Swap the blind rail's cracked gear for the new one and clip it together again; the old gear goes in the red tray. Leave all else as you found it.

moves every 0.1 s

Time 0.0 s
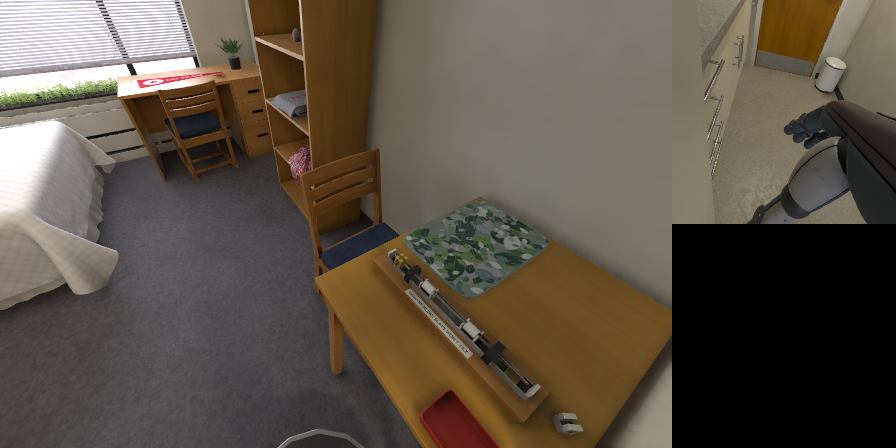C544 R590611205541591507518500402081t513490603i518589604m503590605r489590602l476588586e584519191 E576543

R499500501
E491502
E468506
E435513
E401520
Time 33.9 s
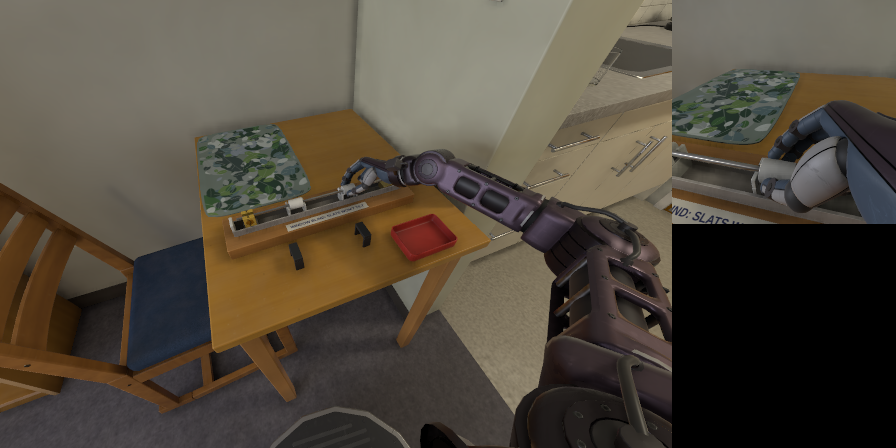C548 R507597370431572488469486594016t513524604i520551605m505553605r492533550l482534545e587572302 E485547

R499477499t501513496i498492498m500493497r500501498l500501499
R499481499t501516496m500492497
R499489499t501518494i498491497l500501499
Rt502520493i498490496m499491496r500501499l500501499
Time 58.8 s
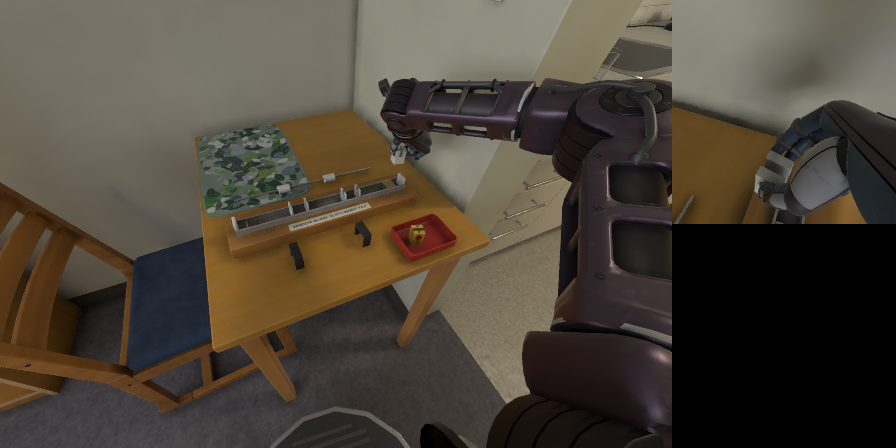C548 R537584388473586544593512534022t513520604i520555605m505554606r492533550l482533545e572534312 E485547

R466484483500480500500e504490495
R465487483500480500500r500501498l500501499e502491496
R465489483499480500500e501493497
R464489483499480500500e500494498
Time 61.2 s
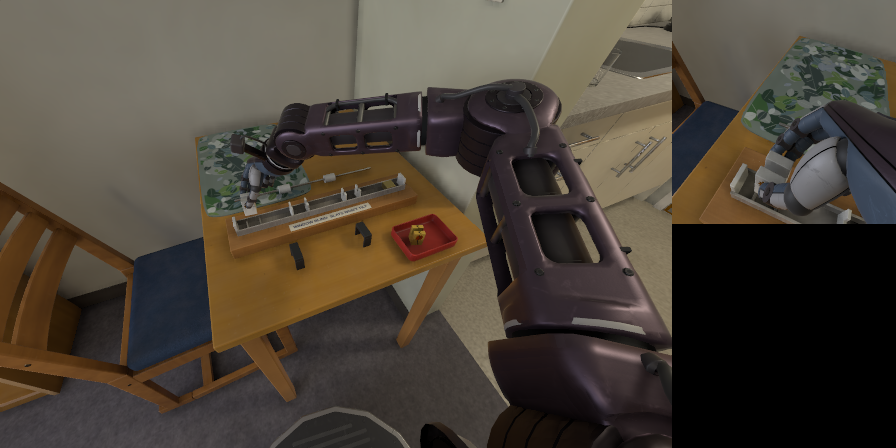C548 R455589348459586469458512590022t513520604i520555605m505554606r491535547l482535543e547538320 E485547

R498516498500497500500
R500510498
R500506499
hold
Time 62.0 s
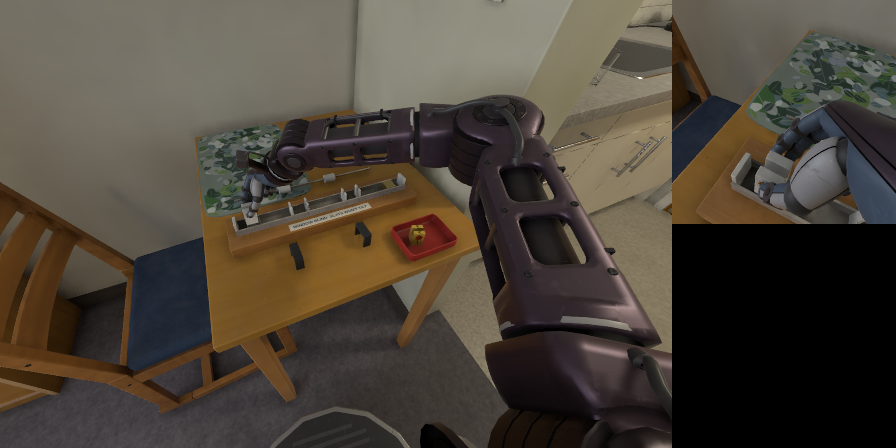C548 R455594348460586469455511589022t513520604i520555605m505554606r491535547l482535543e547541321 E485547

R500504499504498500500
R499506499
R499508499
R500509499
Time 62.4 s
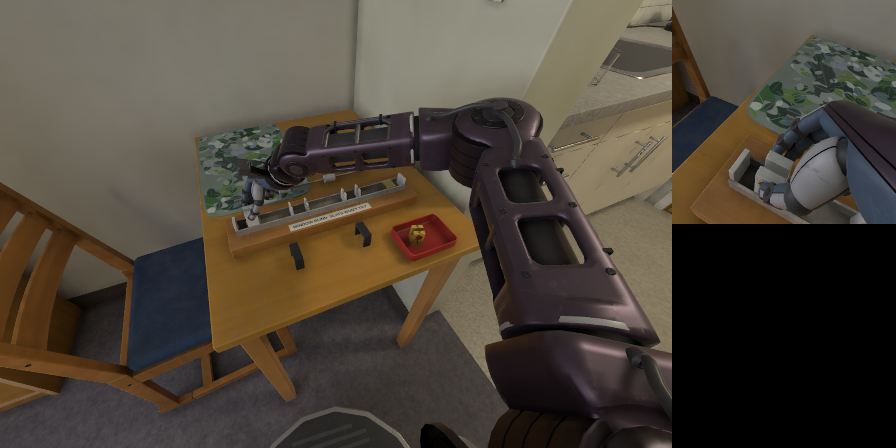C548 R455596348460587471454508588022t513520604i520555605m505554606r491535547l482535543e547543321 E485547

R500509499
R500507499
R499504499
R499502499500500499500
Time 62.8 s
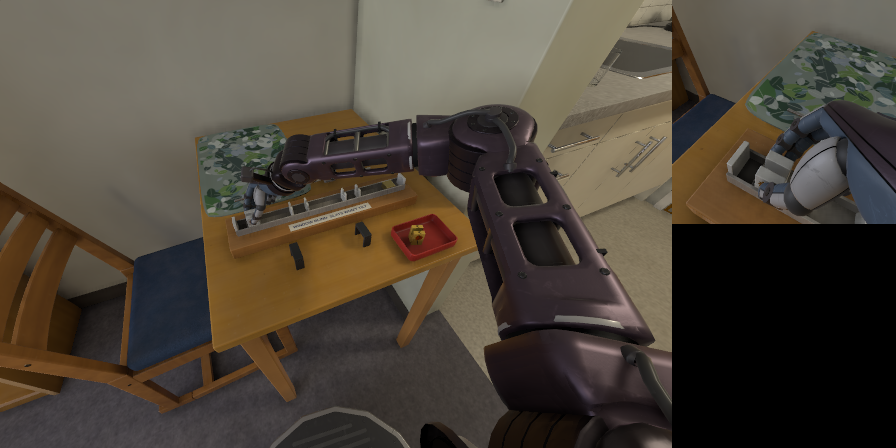C548 R455599348460587471454508588022t513520604i520554605m505554605r491535547l482535543e547544321 E485547

hold
Rt501519495r500501500
hold
Rt500510498i499495499m500495498
Rt500501500i500501500m500500501r500499500
Rt500498500i500502500m500502500
Rt500496500i500504500m500504500
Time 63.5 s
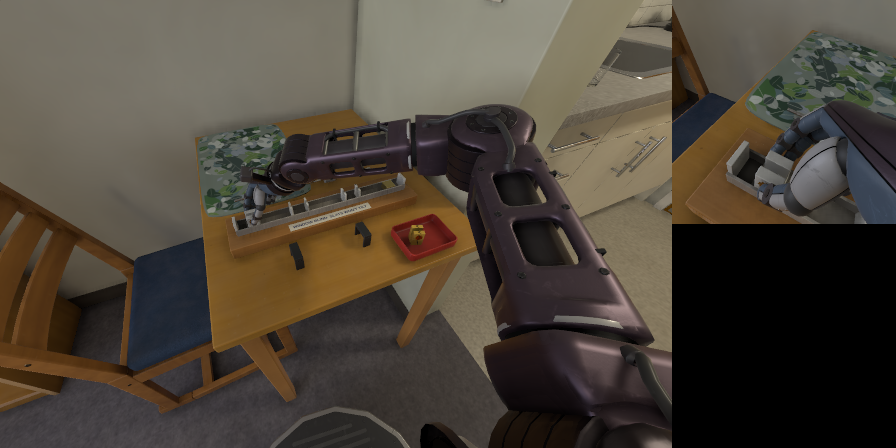C547 R455599348461587471454509588024t513518605i520555606m505555606r491535547l482535543e546544322 E485547

R499499499t500491500i500512500m500513499r500500501l500500501
R499495499t500490500m500515500r500499505l500499504
R499488499t500496500r500500504e499491499
R500480499i500502500m500503500r500499503e501487498
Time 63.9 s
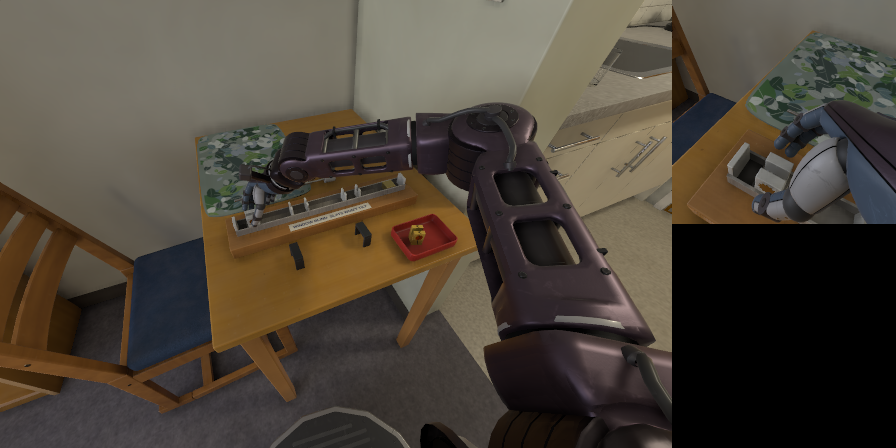C548 R455598348461587471454509588046t513509605i520567606m505569605r492534551l482534546e546543321 E485547

R506479506500501501500m500499500r500500502l501498503e506491498
R516486519500502503500m500498500l501499503e515500498
R526494531501502505500r500500502l501500503e521508498
R531500537502503506500r500500502l500500501
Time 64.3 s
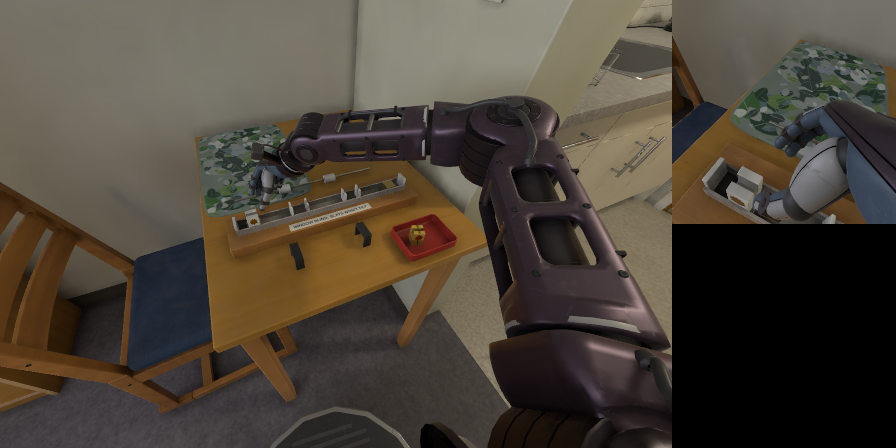C547 R460592355457586472455507589044t513511605i520567606m505568605r492534553l482533549e551542320 E485547

R533503539502503506500l500500501
R534504540502503506500r500500502
R534505540502503507500
R534506540502504507500
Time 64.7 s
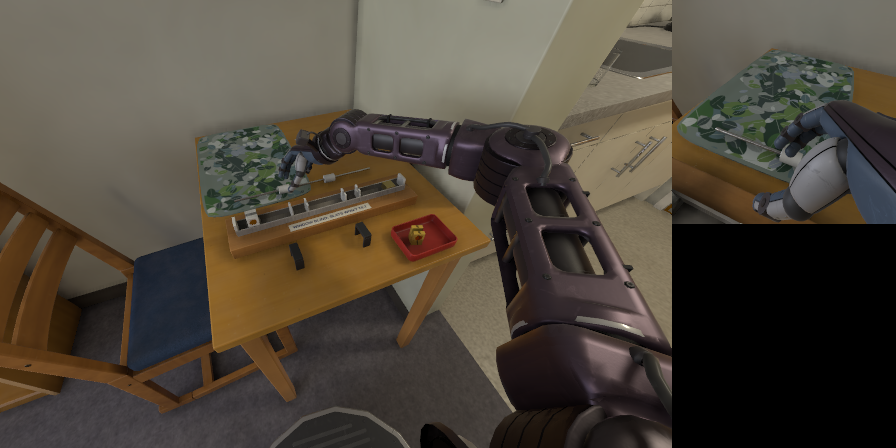C548 R474593372448582476459501591044t513511605i520567606m505568605r492534555l482533550e559551320 E485547

R534508540502504506500
R534509539502504506500
R532512538502503506500
R531514537502503506500
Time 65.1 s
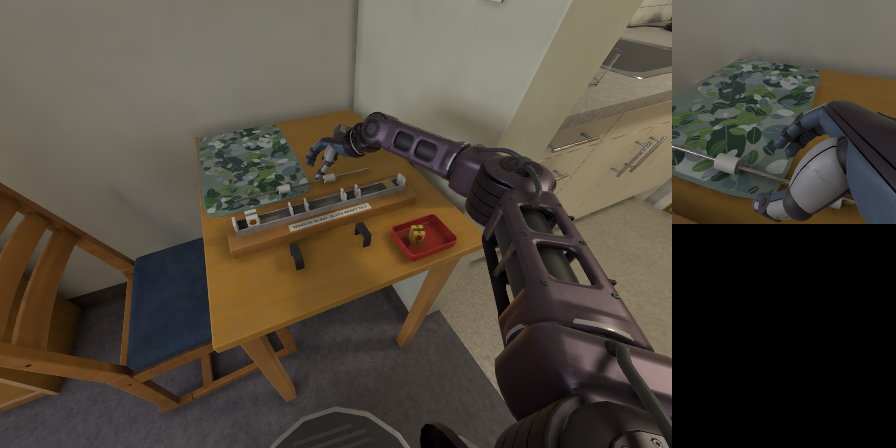C548 R487597388440577480464496593044t513511605i520567606m505568605r492534555l482533550e559561319 E485547

R525516529502503506500
R516516518502504505500
R508512509502503504500
R503505503
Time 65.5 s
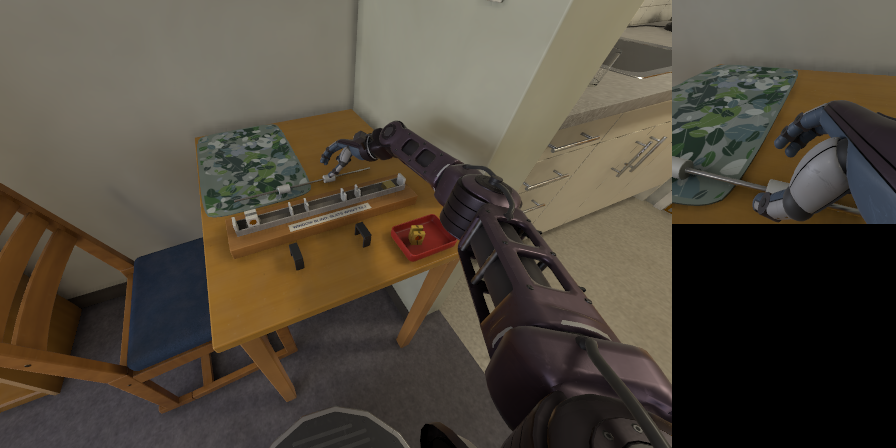C548 R495603397433573484468491594044t513511605i520567606m505568605r492534555l482533550e553569319 E485547

hold
hold
R499506499t500505500i500495500m500495500
R499513499
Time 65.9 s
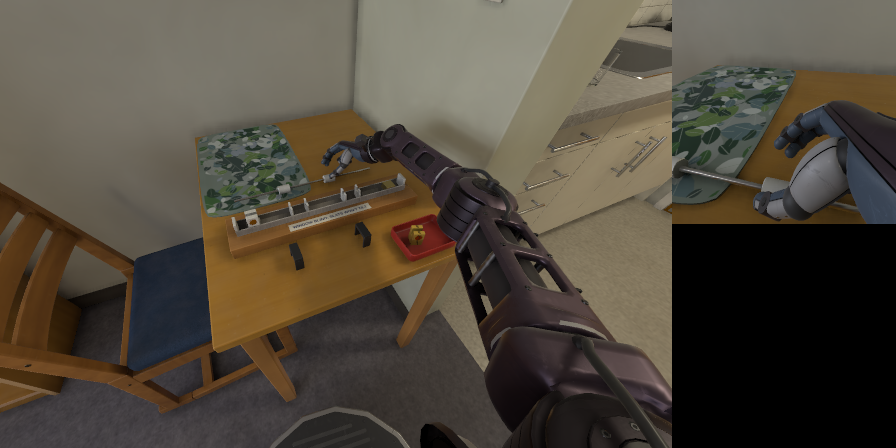C548 R495605398433573485468491594040t513513605i520565606m505565606r492534555l482533550e552569320 E485547

R499517498t500505500i500494500m500495500
R499515499t500505500i500494500m500495500
R499511499i500494500m500495500
R499507499t499504500i500494500m500494500
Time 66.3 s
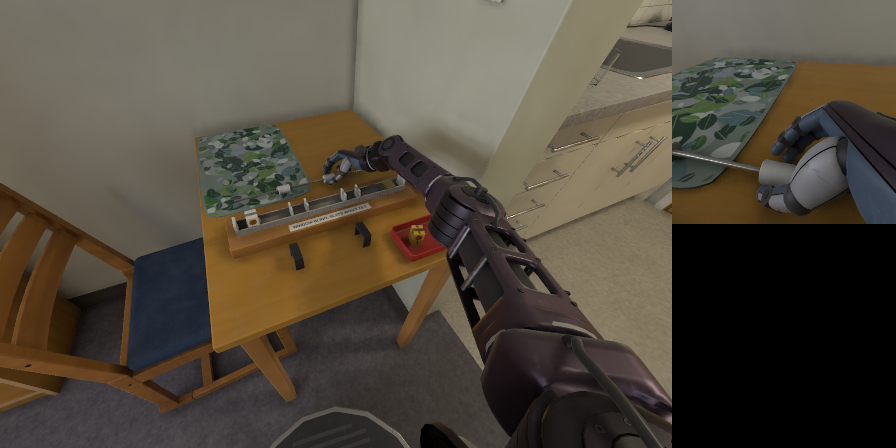C548 R495611398433573485468491594028t513518605i520558606m505559606r492534555l482533550e549573319 E485547

R500503499t499505500i500493500m500494500
R500501499t500505500i500493500m500494500
Rt500505500i500493500m500494500
Rt500503500i500498500m500494500
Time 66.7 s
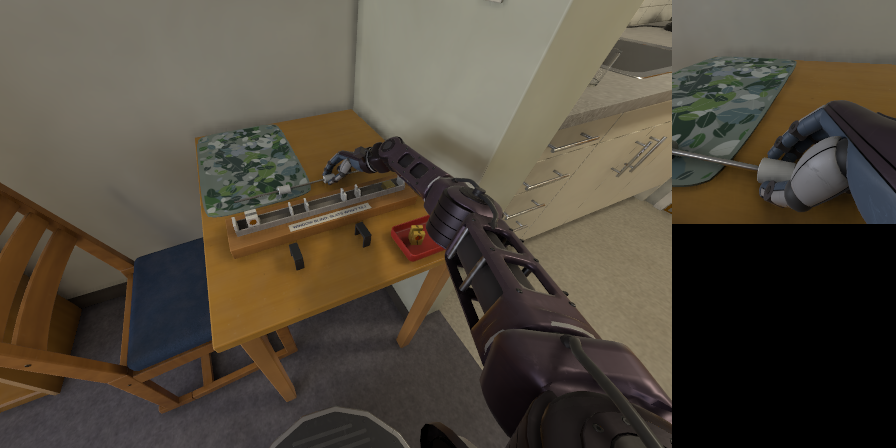C548 R495612398433573485468491594019t512522605i521552606m505554606r492534555l482533550e549573319 E485547

Rt500505499i499496499m500498499
Rt501513496i498493497m500496497r500500498l500500498
Rt502520493i498490496m499492495
Rt501515495i499492497m500494497r500500497l501500498
Rl501501498
Rr500500498
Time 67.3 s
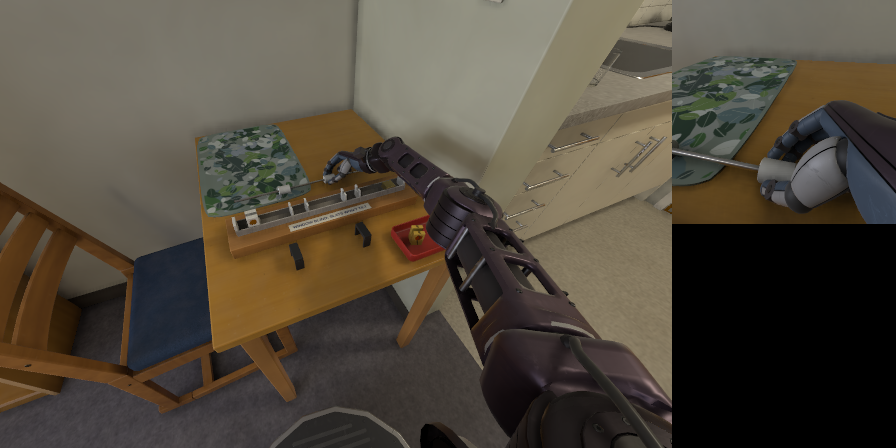C548 R495612398433573485468491594016t512523604i521551606m506552605r492534553l483533548e549573319 E485547

Rr500500498l500500498
hold
Rt502514496m499495498r500500498l500500498
R500497499499499500500
R500495499499498501500r500500498l500501498
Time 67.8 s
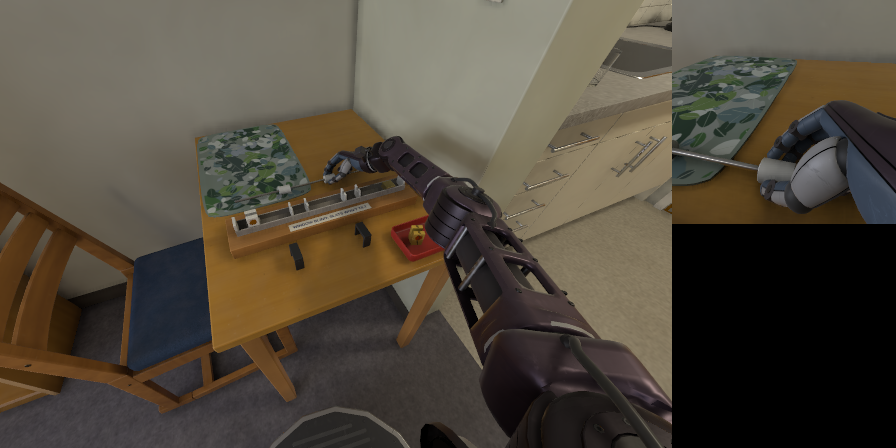C548 R495612398433573484468491594016t513523604i521551606m505552605r492534550l482533545e548573319 E485547

R499489499499497503500
R499482499499496503500
R500475498r500501499l500501499
R501470494500499501500t502515496i498492497
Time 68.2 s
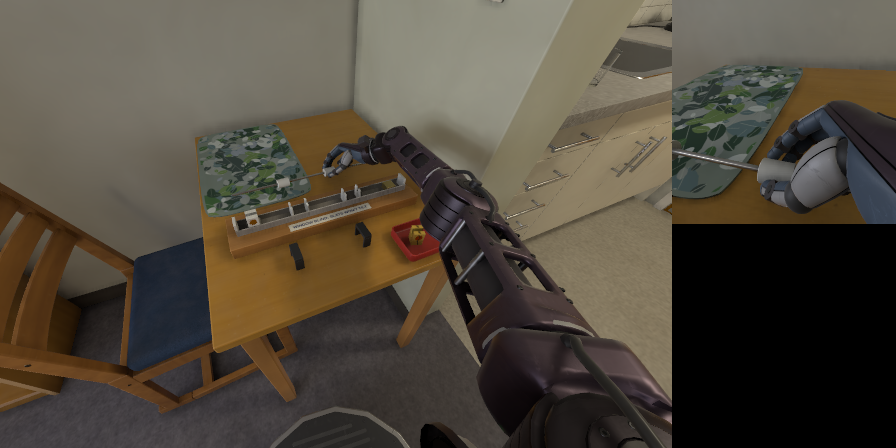C548 R495604397432570480464492593016t513523604i521551606m505552605r492534548l482535543e546570320 E485547

R505468489501500501500t502517495i498491497m500494497e539488496
R508470482t502519494i498490496m500493497r499501499e545484492
R510474477501500500500t502520493e546486488
R512478473502500500500e545489484
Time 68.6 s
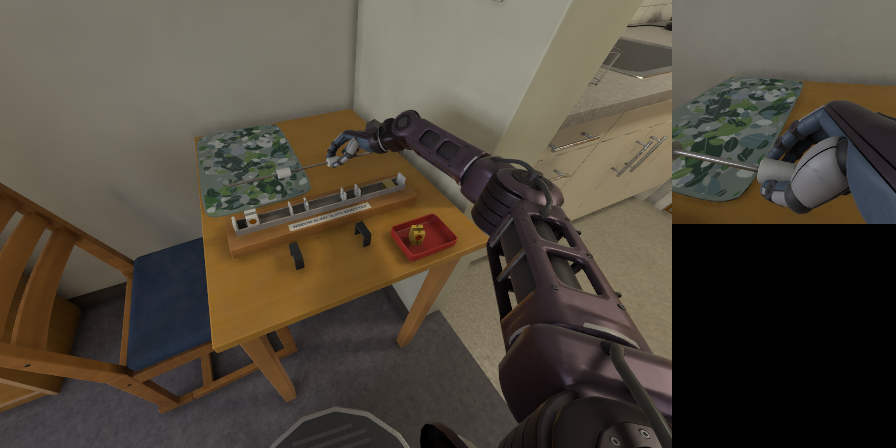C548 R498594392432571481464490593016t512523604i520550605m505552605r491535547l482535543e563564317 E485547

R513481470r500501499
R513484468501500501500
R513488467501500501500
R514492466501500501500
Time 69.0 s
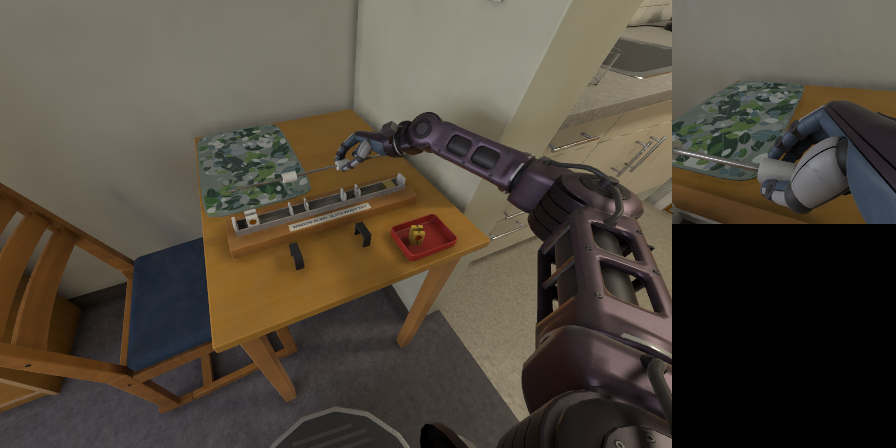C548 R504588380431571484465488593016t512523604i520551605m505552605r491536547l482535543e579561310 E485547

R513495469501500500500
R511500475501500500500
R506504484
R502508492
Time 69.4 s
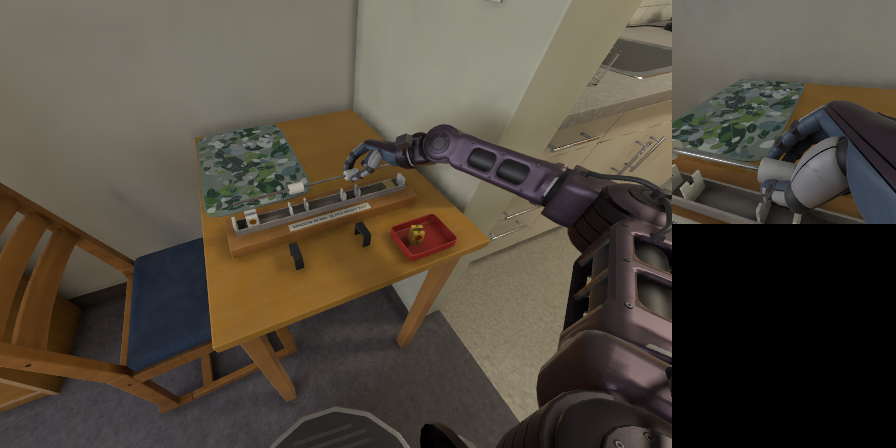C547 R508588370431571485466486593016t512523604i520551605m505552605r491536547l482535543e589559303 E485547

R500507497
hold
hold
hold
R498504500501500500500
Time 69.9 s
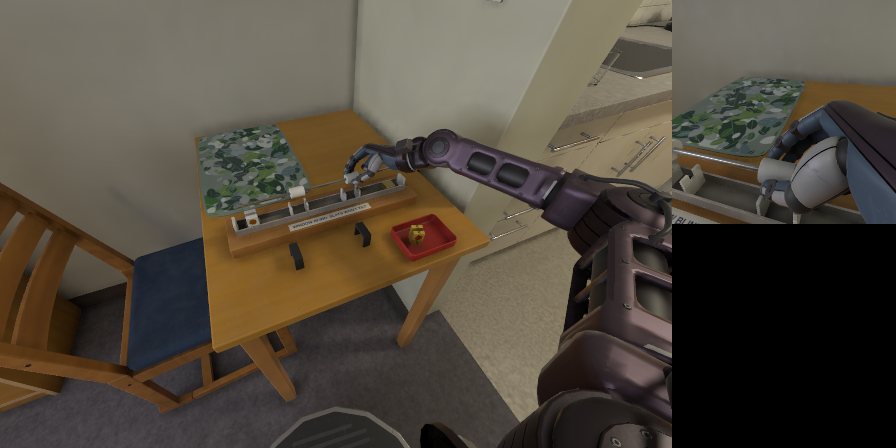C548 R509590370431571485465486593016t512523604i520551605m505552605r491536547l482535543e589560303 E485547

R498509500501501500500e499500501
R498512500
R499510499
R499506499
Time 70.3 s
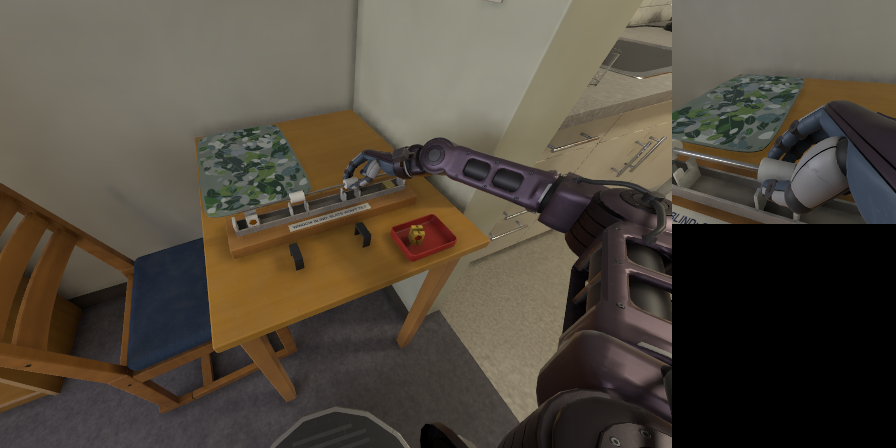C548 R508594370431571486466486593016t512523604i520551605m505552605r491536547l482535543e589561303 E485547

hold
hold
hold
R500501499500501499500
R500503499
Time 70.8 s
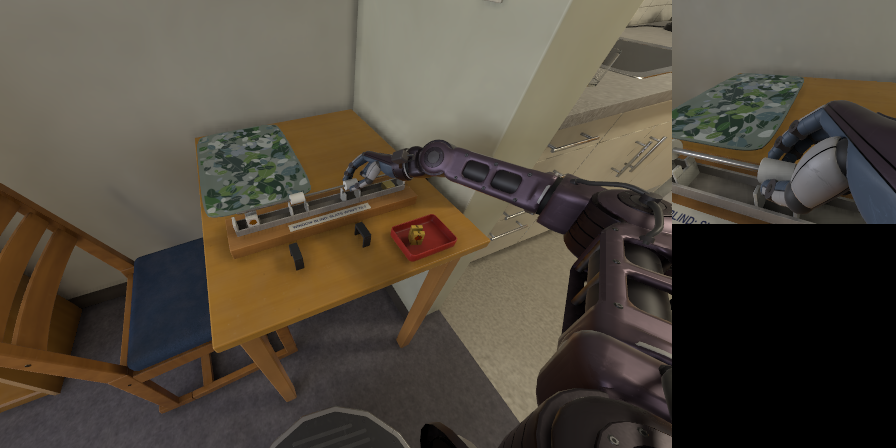C548 R508595370431571486466486593016t512523604i520551605m505552605r491536547l482535543e589561303 E485547

R500505499
R499507499
R499508499
R499509499
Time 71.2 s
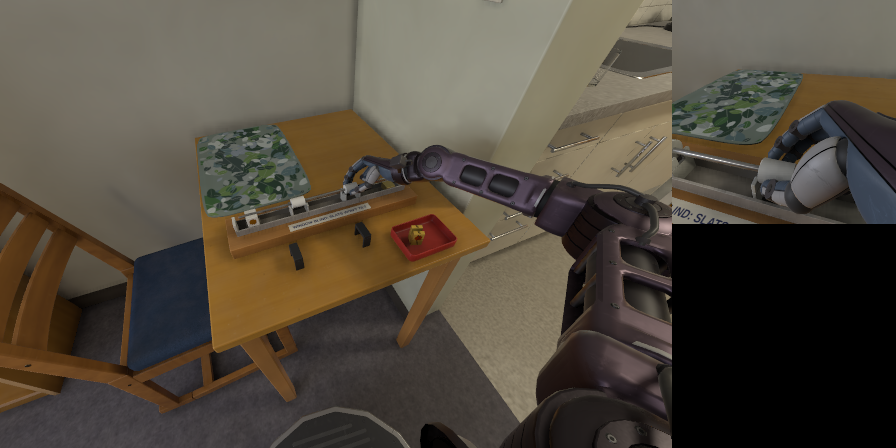C548 R508598370432572486467486593016t512523604i520551605m505552605r491536547l482535543e588563303 E485547

R499508499
R500506499
R500503499
hold
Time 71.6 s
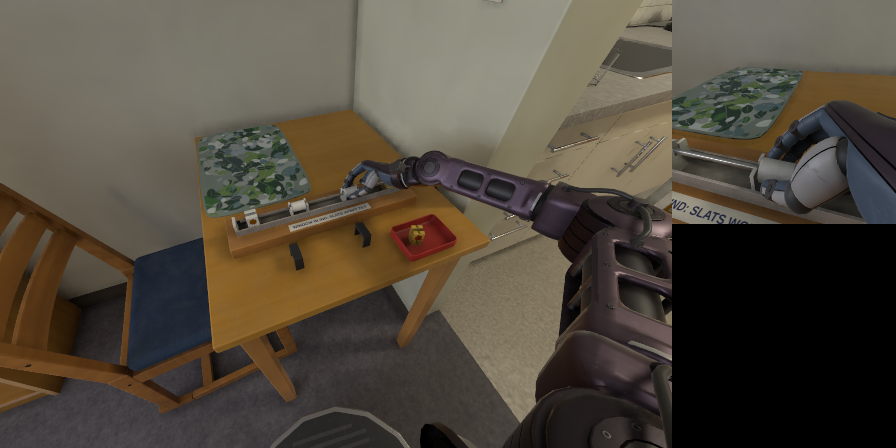C547 R508601370431571487467486593016t513523604i520551605m505552605r491536547l482535543e588564303 E485547

hold
Rt501510498i499495499m500496499
Rt499500500i500499500m500499500
Rt500498500i500502500m500502500
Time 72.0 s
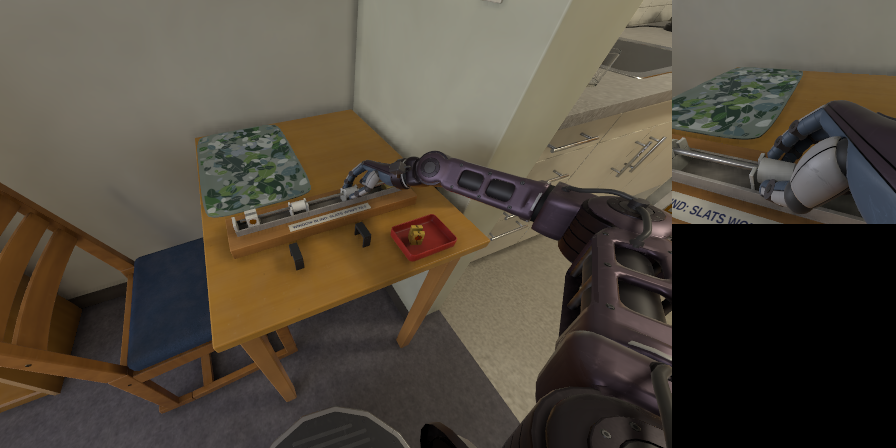C547 R508601370431571487467486593017t513522604i521551606m506552605r491536547l482535543e588564303 E485547

R499500499t500496500i500504500m500504500
R499498499t499490500i500513500m500512500r500500501l500500501
R499495499t499476499i500525499m499526499r500498505l501498503
R499487499t500481500m499524500r500499504l500498504
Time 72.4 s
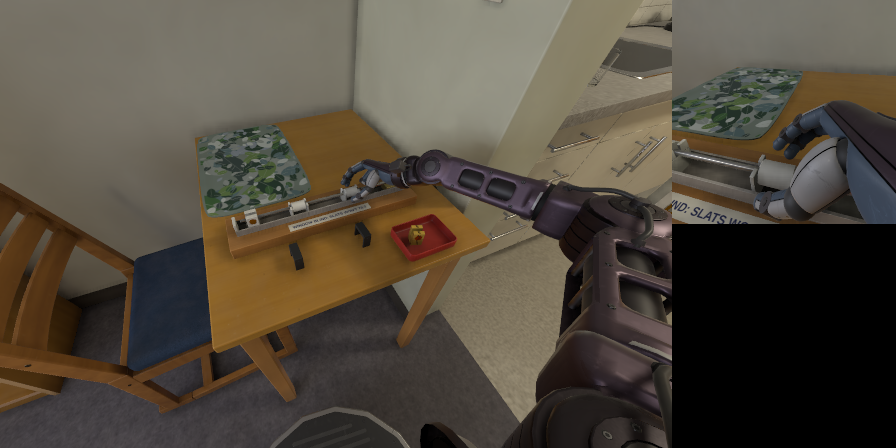C548 R508600370431571486467486593041t512512605i521565606m506565605r492535548l482535544e588564303 E485547

R498481497t500489500m500514500r500498504l500499502
R490482487501500496500i499504500m500503500r500500504l500498502
R481488474501500491500r500500504l501499502
R473493464502499487500l501499502
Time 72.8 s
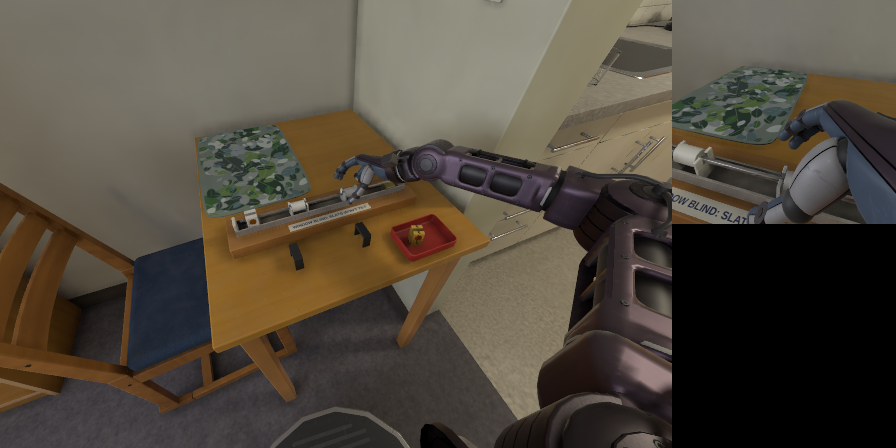C548 R504594364437577487466488593065t512500605i520578605m505578605r492534554l482532548e589558303 E485547

R470497460502499485500
R469499459502500484500r500500501l500500501
R469500459502500484500
R469502459502500485500e478490516
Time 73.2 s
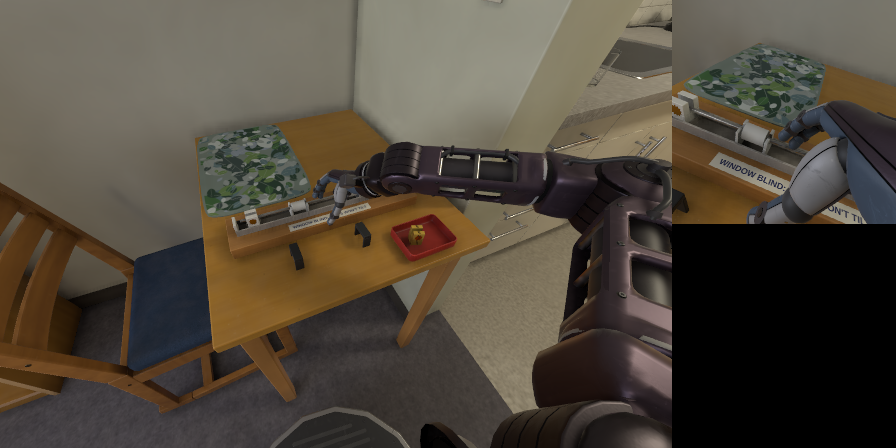C547 R492594347456589489463493593065t512500605i520578605m505578605r492534555l482532549e585552306 E485547

R469503460502500485500l500501501e472488519
R470506461502500484500
R472507463502499484500
R478510472502499486500
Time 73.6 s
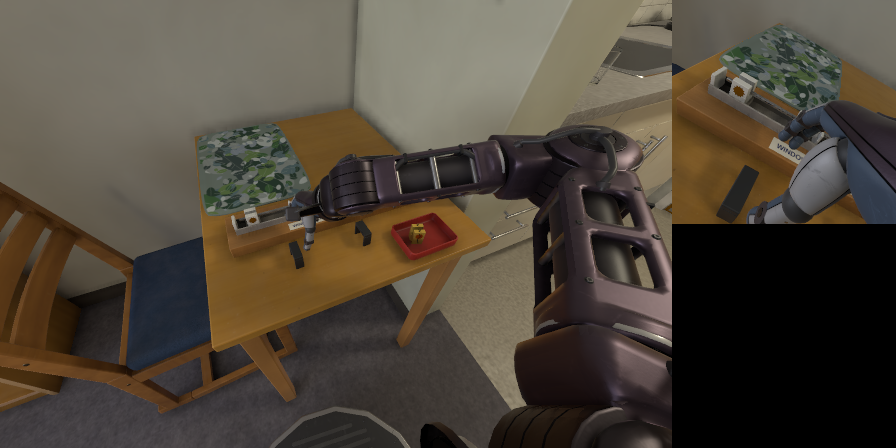C547 R483595333474596492462497592065t512500605i520578605m505578605r492534556l482533550e571547315 E485547

R486509482502500488500
R494506492501500493500
R498502497
hold
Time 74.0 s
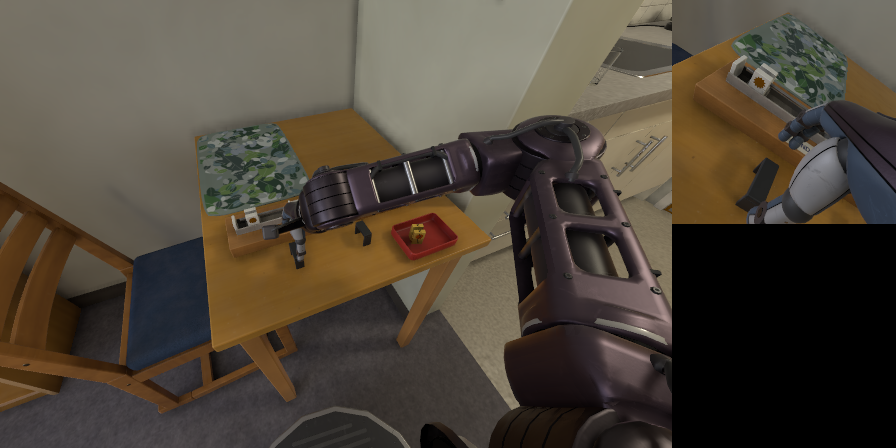C547 R480598329484599494461500592065t512500605i520578605m505578605r492534556l482533550e563546318 E485547

hold
R499500499
hold
R499500499
hold
R499500499
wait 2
R499507499t500504500i500495500m500495500
R499514499500499500500
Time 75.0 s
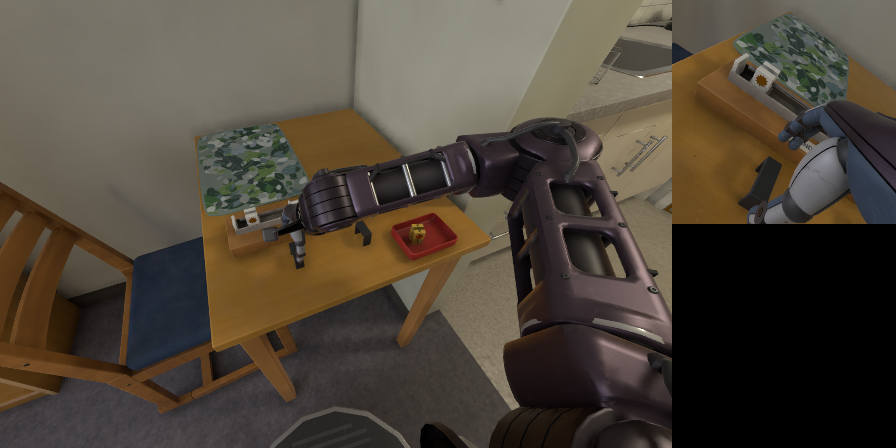C547 R479600329484599494461500592061t513502605i520575605m505576605r492534556l482533550e563546318 E485547

R500517499t500504500i500495500m500495500
R500515499t500504500i500495500m500495500
R500512499t500504500i500495500m500495500
R499508499t500504500i500495500m500495500
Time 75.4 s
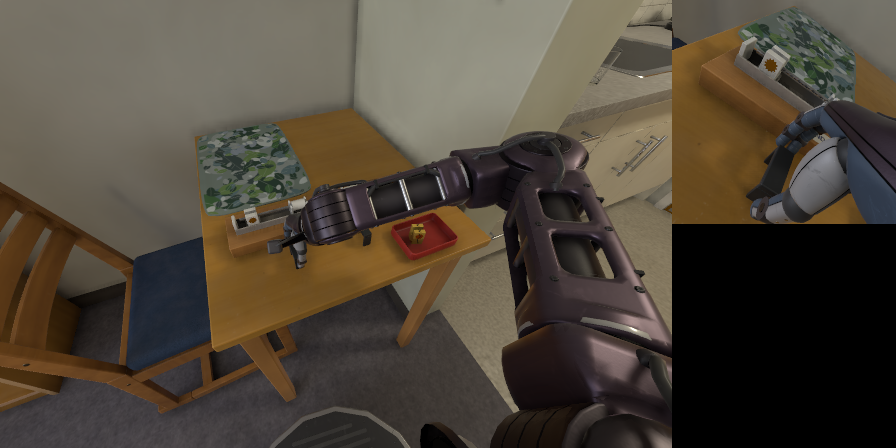C547 R480606329484598493460500592050t513507605i520569605m505570605r492534556l482533550e563551318 E485547

Rt500504500i500495500m500495500
R499501500t500504500i500495500m500495500
Rt500504500i500495500m500495500
R500499499t500504500i500495500m500495500
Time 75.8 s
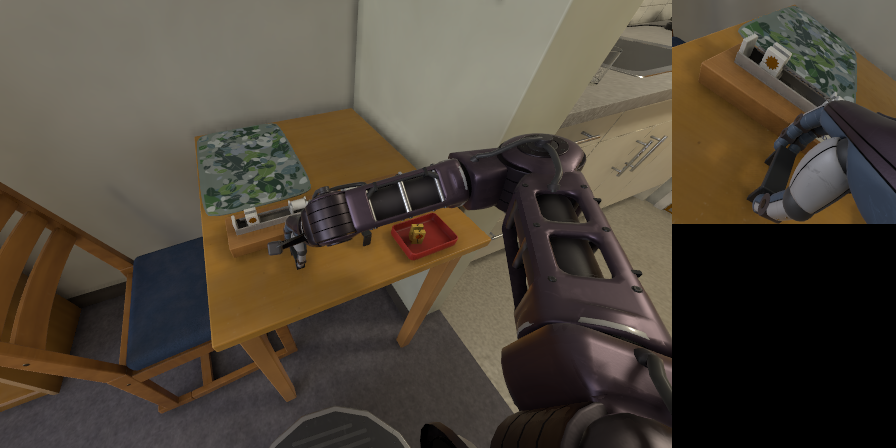C547 R479607329484598493460500592042t513510605i520564605m505565605r492534556l482533550e563552318 E485547

R500495499t500499500i501500500m500495500
R499489499t501514498i500494499m500495499r500500499
R497480502501500500500t502529493i499488497m500489496r500500497l500500498e500485500
R495473506503500501500t504540487i498482495m500484494l501500498e498480499
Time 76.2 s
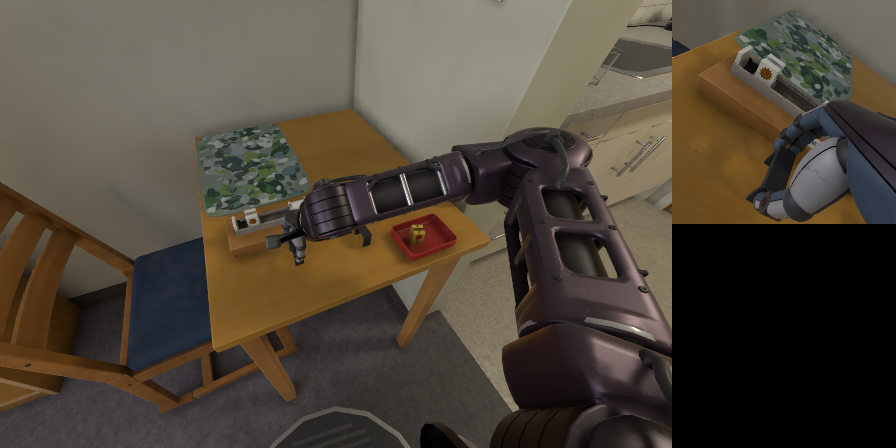C548 R479602330484598494461499592038t513512604i520563605m505563605r492534554l482533549e563550318 E485547

R489468516504500501500t503538487i498481495m499483493e494479500
R483469526504500501500t504539486i498479494m499480493r500500498l501501498
R477473535505501502500r500500498
R474482539505501502500r500500498l500500498
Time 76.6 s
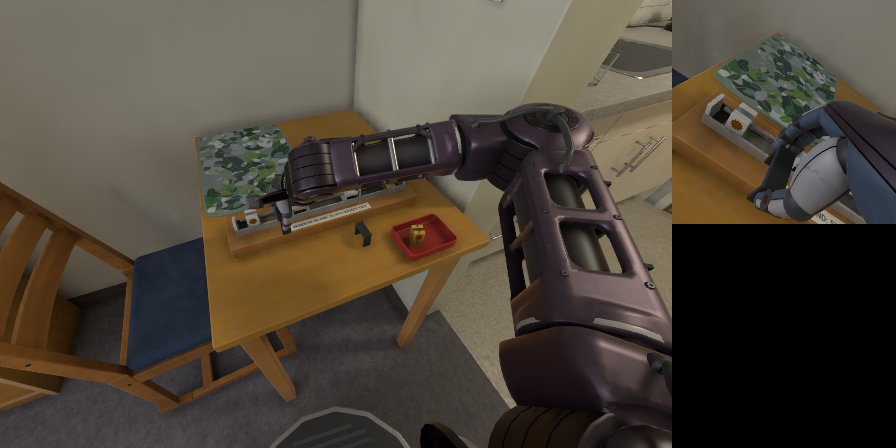C547 R472590341482598500461492592037t513513604i521562605m505563605r492534551l483534546e558543319 E485547

R477492534504500502500
R483501526504500502500i497479494r500500498l500500498
R490508515
R496512505
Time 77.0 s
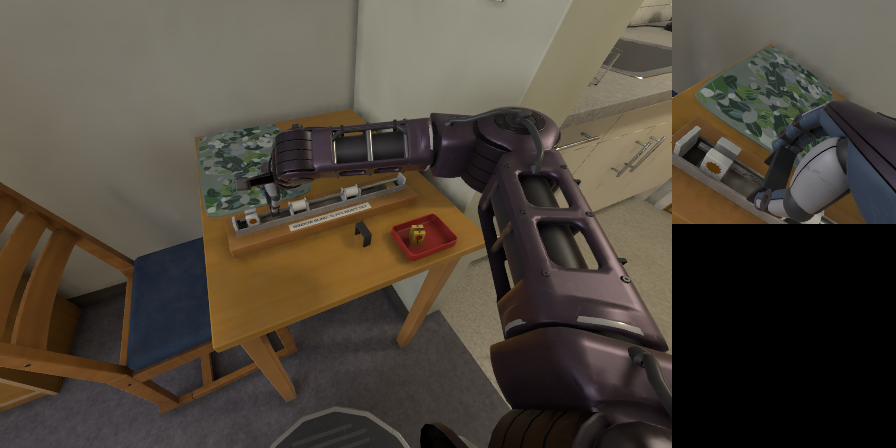C548 R466591351480598504462488592037t513513604i521562605m505562605r492534549l482534545e552544321 E485547

R499511499r500501498l500501498e498504501
R500507498
hold
R499501499
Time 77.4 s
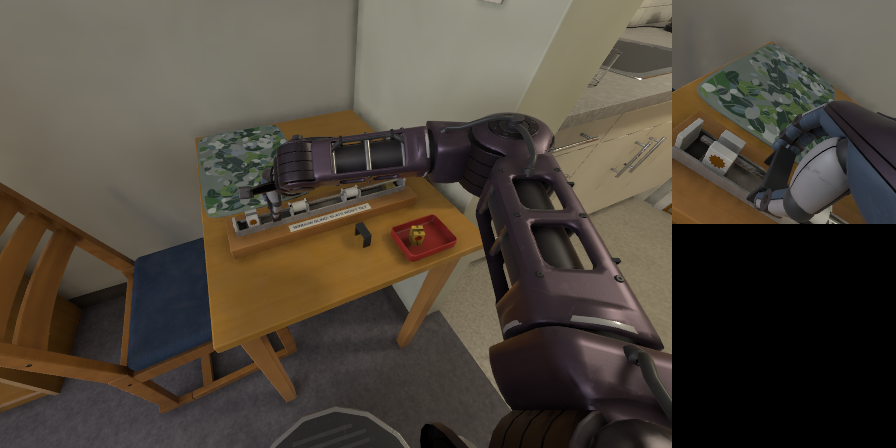C547 R466595351479598504462488592037t513513604i521562605m505562605r492535548l482535543e552546321 E485547

Rr499501499l500501500
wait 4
R500499499
hold
hold
hold
R499500499500501500500
R499501500500502500500
R499503499
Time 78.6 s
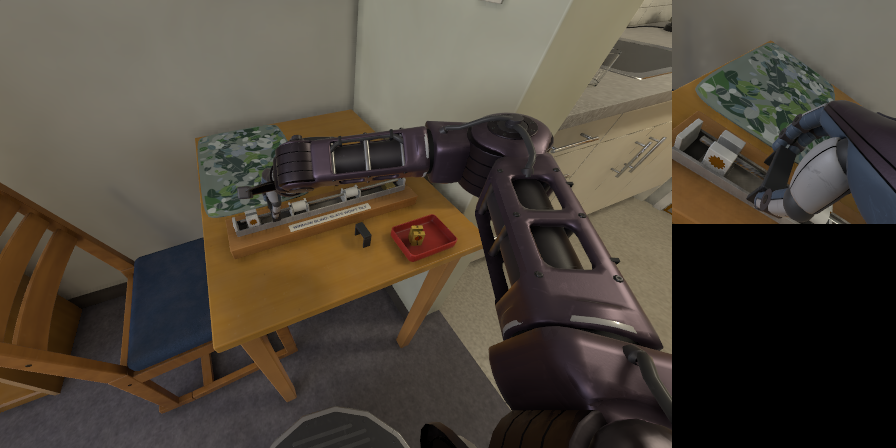C547 R466595351479598504463488592037t513513604i521562605m505562605r491536547l482536543e551547321 E485547

R499505499
R498504501500500499500
R498502502498500499500
R498502503495500498500
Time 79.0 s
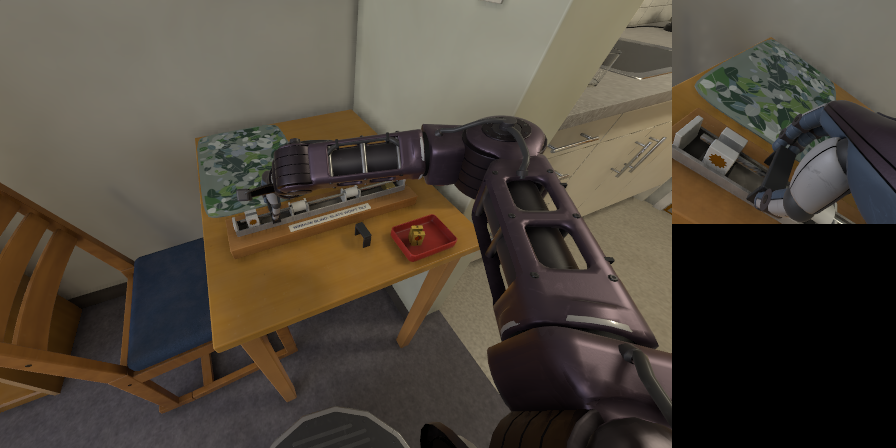C547 R465596351480598503463489592037t513513604i521562605m505562605r491536547l482536543e550547321 E485547

R498504502493500497500
R499506501493500497500
R499508500495500498500
R500510500
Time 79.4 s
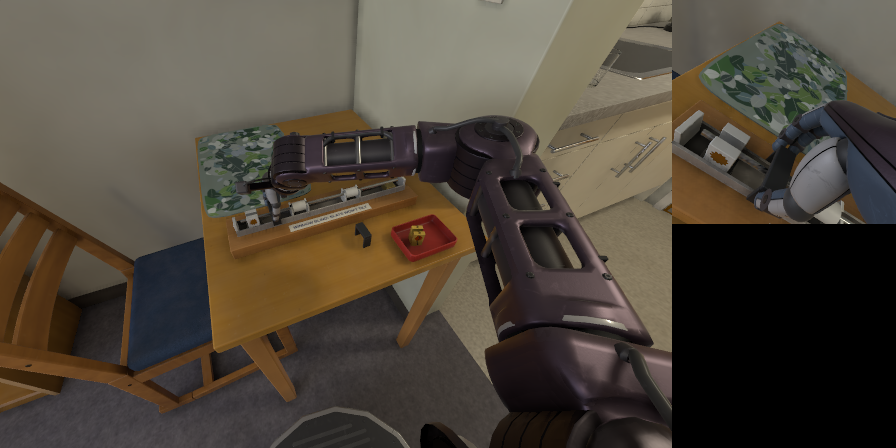C548 R465599352484599495463498593037t513513605i521562605m505562605r491536547l482536543e548548322 E485547

R500512499499500499500
R499512499
R499515499
R500518499
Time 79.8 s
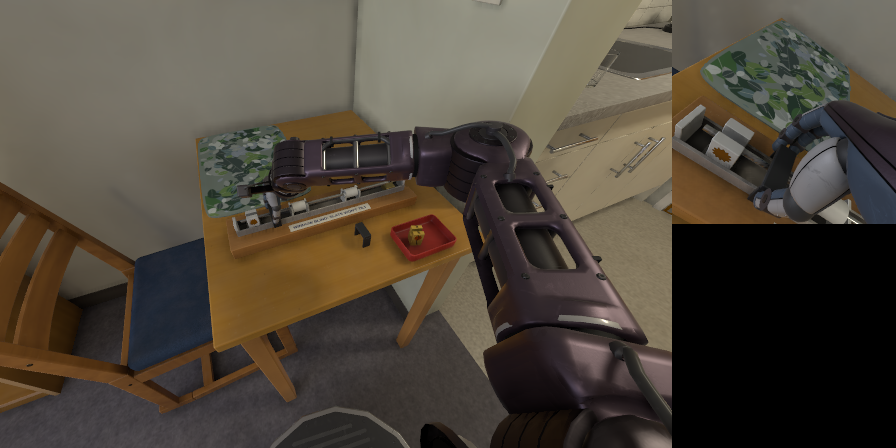C547 R465601353484599494463499593037t513512604i521562605m505562605r491536547l482536543e547549323 E485547

R500519499
R500519499
R500517499
R500512499e499500500
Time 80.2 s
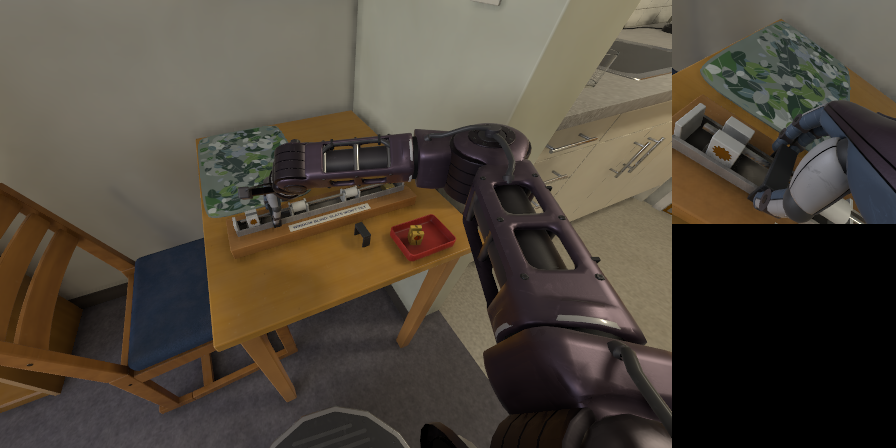C547 R465602353483598495463498593037t513512604i521562605m505562604r491536547l482536543e547550323 E485547

R500505499
R500501499
R500498499
R500497499
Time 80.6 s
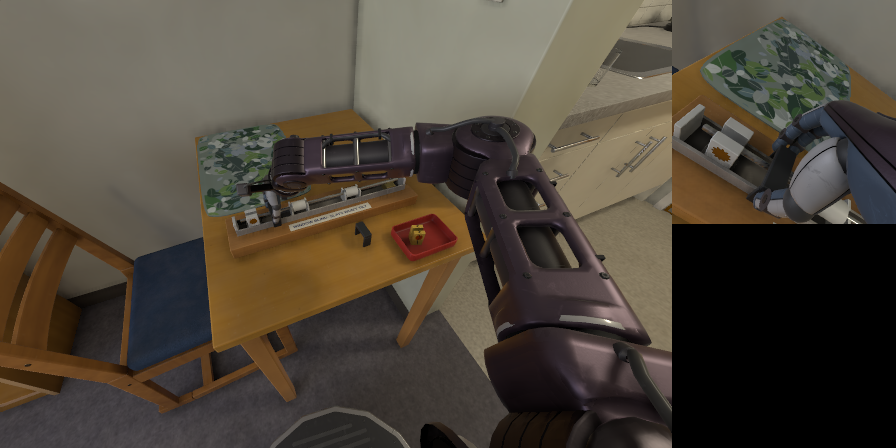C547 R465600352484599494463500593037t513512604i521562605m505562605r491536547l482536543e548548322 E485547

R500497499
hold
R500497498
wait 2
R500498499t502531491i498485496m500486495
R500499499t501511499i499495499m500495499
Rt500499500i500501500m500501500
Rt500497500i500503500m499503500
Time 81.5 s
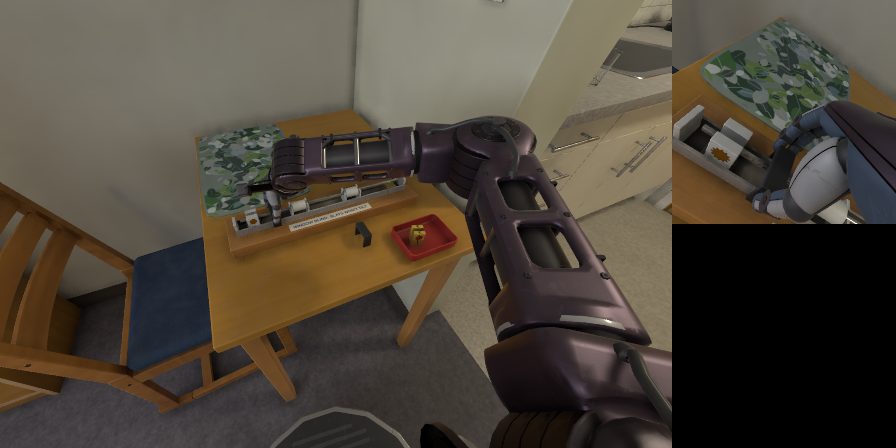C548 R465600352484599494463500593040t513510605i521563605m506563605r491536547l482536543e548548321 E485547

R499497498t500496499i500505500m500505500
R499494499t500486499i500517500m500517500r500500503l500498502
R499486499t500489500i500514500m500514500r500499503l500499502
R502480499t500494500i499508500m500509500r500498506l500499504
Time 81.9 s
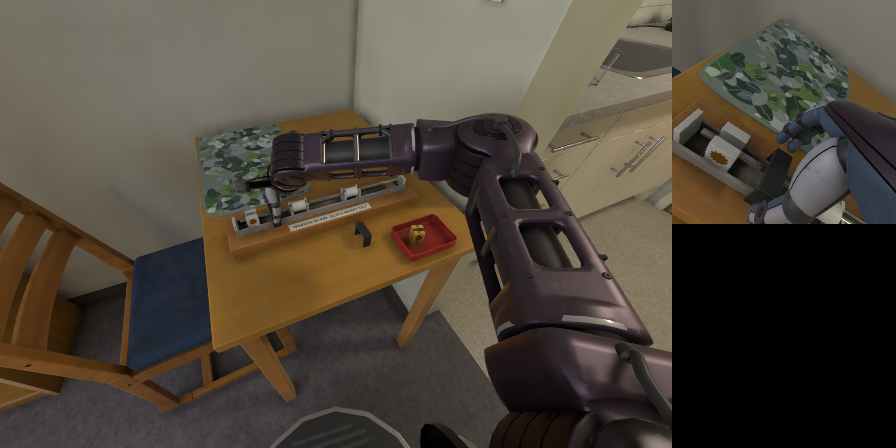C548 R465598352484599494463500593065t513500604i521577606m505577606r491535549l481534544e548546321 E485547

R515481496t500501500m500501500r500500503l500499502
R530489493r500500503l501498503
R542495491500499500500l501499503e543495489
R547499490r500500502l501500503
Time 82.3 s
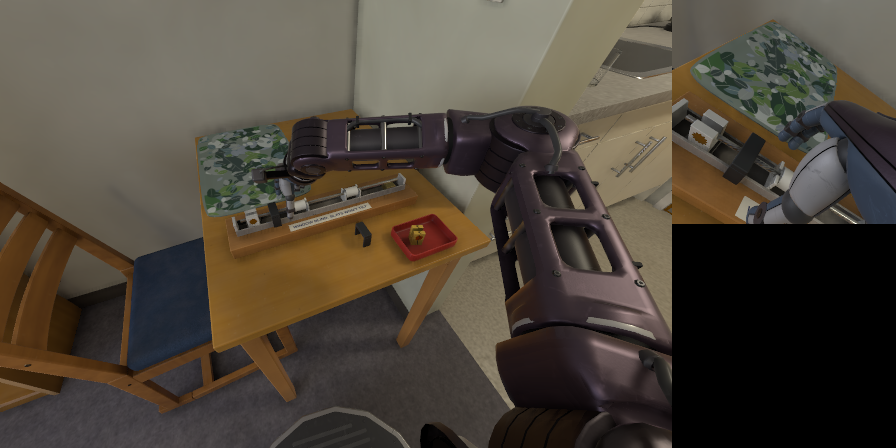C548 R476592350484599494462500593065t513501604i520578606m505578605r491534553l482533548e559543319 E485547

R549501490500499500500
R548503490500499500500r500500501
R548504490499498500500
R548505490r500499501
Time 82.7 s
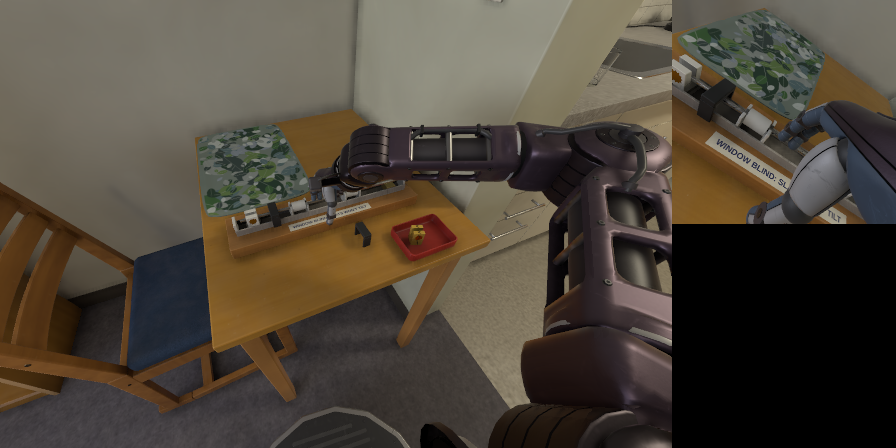C547 R496593347484598494461500592065t513501604i520578606m505578605r491534555l482533550e578545311 E485547

R547507491
R542510492500499499500e535506472
R530511494
R519510496500499500500
